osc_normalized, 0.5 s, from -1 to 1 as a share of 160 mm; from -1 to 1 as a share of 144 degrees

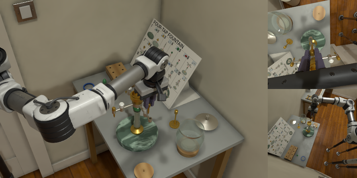R 697 -246 288, 0 12 -99, -100 0 0, 14. Base. Camera 251 -874 1063, 38 63 -67, 85 -52 0

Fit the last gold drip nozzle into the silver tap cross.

[0.006, -0.037, -0.042, 0.000, 0.000, 0.000, 1.00, 0.000, 0.000, 0.000]
